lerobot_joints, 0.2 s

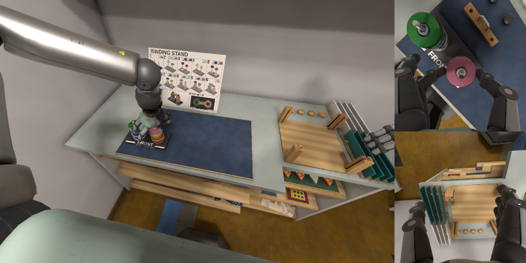R joints -20 129 12 96 -73 35 23, 472 -504 240, 0 0 -100, 0 100 0, 126, tips 0 -75 145, 23 74 147, 0 74 147, -23 74 147. L joints 125 37 -134 120 -69 -4 -59, 515 284 105, 24 24 -94, 71 -70 0, 52, tips 0 37 145, 23 -77 145, 0 -32 146, -23 -78 144. Torso joints 674. Base. Head 12 50. Camera 130 14 596, 63 13 -77, 20 -98 0
{"right_j1.pos": -20.1, "right_j2.pos": 129.3, "right_j3.pos": 12.4, "right_j4.pos": 96.2, "right_j5.pos": -72.6, "right_j6.pos": 34.8, "right_j7.pos": 23.2, "right_grip.pos": 100, "right_thumb_x.pos": 0.0, "right_thumb_y.pos": -75.3, "right_thumb_z.pos": 145.1, "right_index_x.pos": 23.0, "right_index_y.pos": 73.6, "right_index_z.pos": 146.7, "right_middle_x.pos": 0.0, "right_middle_y.pos": 73.6, "right_middle_z.pos": 146.7, "right_ring_x.pos": -23.0, "right_ring_y.pos": 73.6, "right_ring_z.pos": 146.7, "left_j1.pos": 124.7, "left_j2.pos": 37.0, "left_j3.pos": -134.2, "left_j4.pos": 120.0, "left_j5.pos": -68.5, "left_j6.pos": -3.9, "left_j7.pos": -59.2, "left_grip.pos": 41, "left_thumb_x.pos": 0.0, "left_thumb_y.pos": 37.4, "left_thumb_z.pos": 144.9, "left_index_x.pos": 23.0, "left_index_y.pos": -77.2, "left_index_z.pos": 144.9, "left_middle_x.pos": 0.0, "left_middle_y.pos": -32.4, "left_middle_z.pos": 146.1, "left_ring_x.pos": -23.0, "left_ring_y.pos": -78.3, "left_ring_z.pos": 144.5, "t1.pos": 673.7, "forward.pos": 0.0, "left.pos": 0.0, "turn_left.pos": 0.0, "pan.pos": 11.5, "tilt.pos": 50.0}

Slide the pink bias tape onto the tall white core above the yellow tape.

{"right_j1.pos": -20.1, "right_j2.pos": 129.3, "right_j3.pos": 12.4, "right_j4.pos": 96.2, "right_j5.pos": -72.6, "right_j6.pos": 34.8, "right_j7.pos": 23.2, "right_grip.pos": 100, "right_thumb_x.pos": 0.0, "right_thumb_y.pos": -75.3, "right_thumb_z.pos": 145.1, "right_index_x.pos": 23.0, "right_index_y.pos": 73.6, "right_index_z.pos": 146.8, "right_middle_x.pos": 0.0, "right_middle_y.pos": 73.6, "right_middle_z.pos": 146.8, "right_ring_x.pos": -23.0, "right_ring_y.pos": 73.6, "right_ring_z.pos": 146.8, "left_j1.pos": 124.9, "left_j2.pos": 37.0, "left_j3.pos": -134.1, "left_j4.pos": 120.1, "left_j5.pos": -68.6, "left_j6.pos": -3.8, "left_j7.pos": -59.2, "left_grip.pos": 42, "left_thumb_x.pos": 0.0, "left_thumb_y.pos": 38.4, "left_thumb_z.pos": 144.9, "left_index_x.pos": 23.0, "left_index_y.pos": -77.3, "left_index_z.pos": 144.8, "left_middle_x.pos": 0.0, "left_middle_y.pos": -33.4, "left_middle_z.pos": 146.1, "left_ring_x.pos": -23.0, "left_ring_y.pos": -78.9, "left_ring_z.pos": 144.4, "t1.pos": 673.7, "forward.pos": 0.0, "left.pos": -0.1, "turn_left.pos": 0.0, "pan.pos": 11.4, "tilt.pos": 50.0}
